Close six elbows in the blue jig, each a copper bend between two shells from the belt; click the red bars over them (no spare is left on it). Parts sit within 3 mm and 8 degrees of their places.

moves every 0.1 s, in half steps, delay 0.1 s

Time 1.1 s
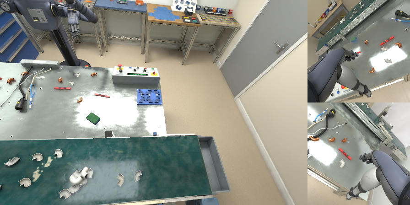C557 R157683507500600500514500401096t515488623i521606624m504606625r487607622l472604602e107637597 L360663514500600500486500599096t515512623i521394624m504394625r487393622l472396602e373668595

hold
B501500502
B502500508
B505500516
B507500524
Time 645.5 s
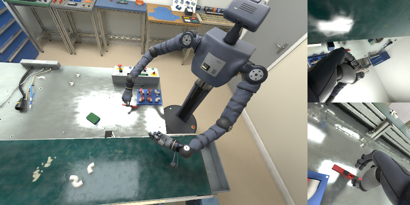C557 R479742400500600500481500402032t515523624i524570625m507570625r490540566l478539560e524668486 L521689313418465546526407476000t515464625i516442626m507456574r490460566l479460559e636675327

R501504504502498499500
R504512505502496499500
R503528503500496500500
R501540502
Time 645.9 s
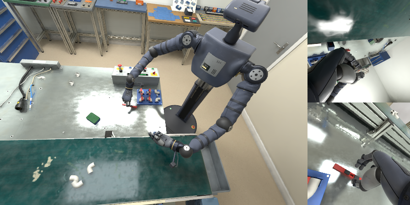C557 R479743400500600500482500402032t515523624i524570625m507570625r490540566l478539560e524669485 L521689313418465546526407476000t515464625i516442626m507456574r490460566l479460559e636675327

R500534500
R500522500
R500514500
R500510500t500505500i500496500m500496500
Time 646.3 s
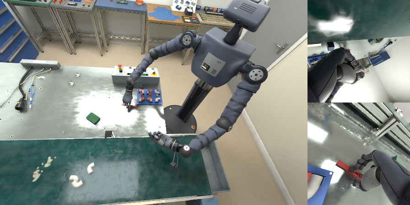C557 R479750401500600500483500401032t515523624i524570625m507570625r490540566l478539560e525672483 L521689313418465546526407476000t515464625i516442626m507456574r490460566l479460559e636675327

R500506500i500495500
Rt500505500i500495500m500495500
R500502500t500505500i500495500m500495500
Rt500505500i500495500m500495500
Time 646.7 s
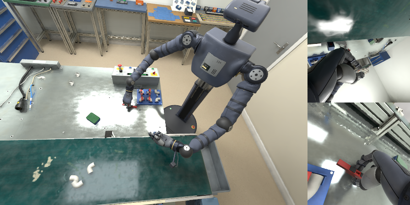C557 R479752401500600500483500401024t515527625i524566625m507566625r490540566l478539560e526673482 L521689313418465546526407476000t515464625i516442626m507456574r490460566l479460559e636675327

Rt500505500i500494500m500495500
Rt500506500i500494500m500495500
Rt500506500i500494500m500495500
R500500500t500503499i500498499m499499500
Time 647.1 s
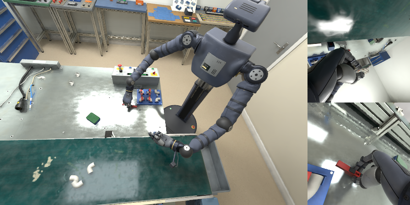C557 R479752401500600500483500401014t515531625i524559626m507560625r490540566l478539560e526673482 L521689313418465546526407476000t515464625i516442626m507456574r490460566l479460559e636675327

R498480505499498498500t501511496i499496498m499497498r500500499l500500499
R495456515497492497500t502518494i498492497m499494497r500500497l500500497
R491430542485478491500t502522492i498489496m500491495l501500497
R493418574477462486500r500500497
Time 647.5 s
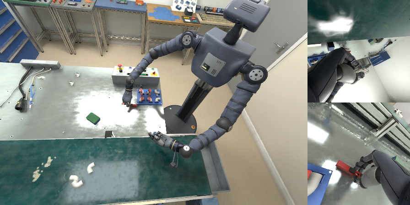C557 R479747402501600499486499401012t515533624i524559626m506559625r490540565l478540558e525670484 L521689313418465546526407476000t515464625i516442626m507456574r490460566l479460559e636675327

R508418589470448490500m499490496r500500497l501501498
R530432591466438496500l501500498
R557454583472434505500m499490496r500500497l500500498
R579474567478432511500
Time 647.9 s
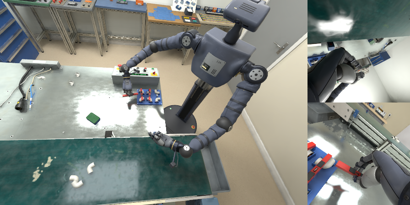C557 R481730419511598482522480405011t515533624i524558626m506559625r490540561l479540555e525662497 L521689313418465546526407476000t515464625i516442626m507456574r490460566l479460559e636675327

R596490550487430516500r500501497l500500498
R606498533496430521500
R613504519502428521500l500501498e500468526
R616508509508428520500r499501498
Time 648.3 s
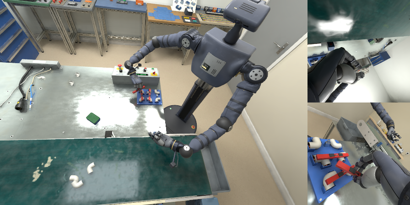C557 R501727431509597477569477431011t515533624i524558626m506559625r490541558l479540553e529657506 L521689313418465546526407476000t515464625i516442626m507456574r490460566l479460559e636675327

R618512500514430518500
R620514493518432517500
R608514491518438512500t503520493i497489496r500502499l500501499
R593514490516448508500
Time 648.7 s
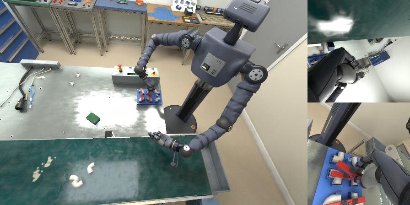C557 R527729432504599490597494476011t515533624i524558626m506559625r490542556l478541552e527655506 L521689313418465546526407476000t515464625i516442626m507456574r490460566l479460559e636675327

R566512493513464506500
R539508495508478503500
R518504497
hold
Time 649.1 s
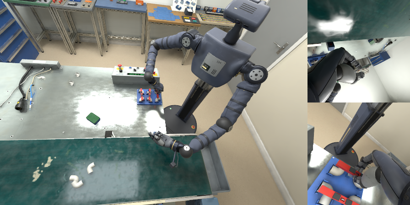C557 R541732431499600500600501505011t515533624i523559626m506559625r490543555l478542551e527662499 L521689313418465546526407476000t515464625i516442626m507456574r490460566l479460559e636675327

R500500500499500498500
hold
hold
R503510501
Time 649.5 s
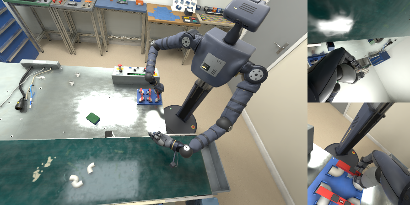C557 R542732430500600500600500506011t515533624i523559626m506559625r490543555l478542551e528663499 L521689313418465546526407476000t515464625i516442626m507456574r490460566l479460559e636675327

R503522503501498497500
R501524502
R500520500499500498500
R502518499
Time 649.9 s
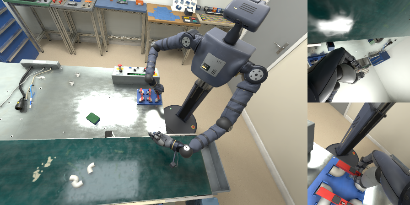C557 R542736431501600501600499507011t515533624i523559626m506559625r490543555l478542551e528665498 L521689313418465546526407476000t515464625i516442626m507456574r490460566l479460559e636675327

R500514500
R500510500
R500508500
hold
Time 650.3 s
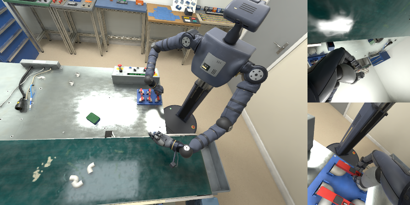C557 R542739431502600500600498506011t515533624i523559626m506559625r490543555l478542551e529666497 L521689313418465546526407476000t515464625i516442626m507456574r490460566l479460559e636675327

Rt501520493m499490495
R500500500
hold
Rt502524491i498487495m500489494
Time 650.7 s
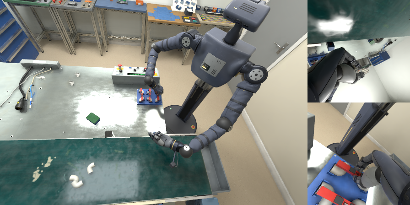C557 R542740431502600500600498506011t515533624i523559626m506559625r490543555l478542551e529666497 L521689313418465546526407476000t515464625i516442626m507456574r490460566l479460559e636675327

R500504500t503532486i498483493m499485492
R500506500i497482493
R502506499t504533485m499484492
R502508499
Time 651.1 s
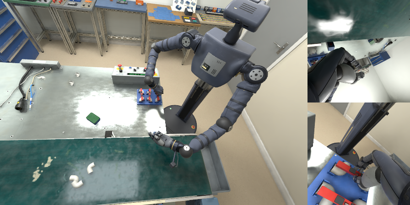C557 R542741431502600500600498506010t514533624i523558625m504558625r490543555l478542551e530667497 L521689313418465546526407476000t515464625i516442626m507456574r490460566l479460559e636675327

R501514497
R501518497
R500522500
R500528500t504534484m501486493
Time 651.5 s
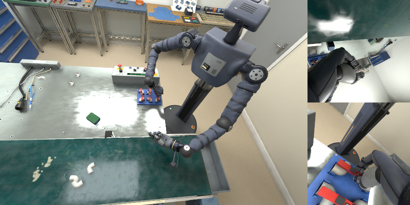C557 R543742431502600500600498506010t515533624i521558626m504557624r490543555l478542551e530667497 L521689313418465546526407476000t515464625i516442626m507456574r490460566l479460559e636675327

R499528498
R499526498
hold
R500520500
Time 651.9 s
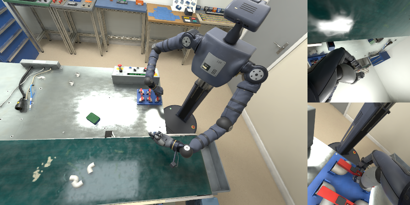C557 R543744431502600500600498507010t516533624i521558626m504557623r490543555l478542551e530668496 L521689313418465546526407476000t515464625i516442626m507456574r490460566l479460559e636675327

R500508500
R500498500
R500490500
R500486500
